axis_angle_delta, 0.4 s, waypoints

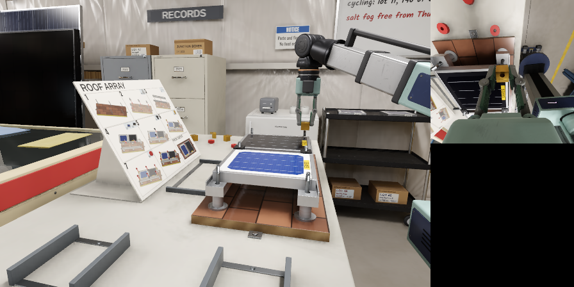R 510 400 1017, 0 0 -100, -8 -100 0, 25. Base. Camera -477 494 1157, 96 19 -22, 20 -98 0

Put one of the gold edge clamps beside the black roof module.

position: 0.1 0.1 -0.9; rotation: -0.63 0.74 0.25 2.0; gripper: 1.6
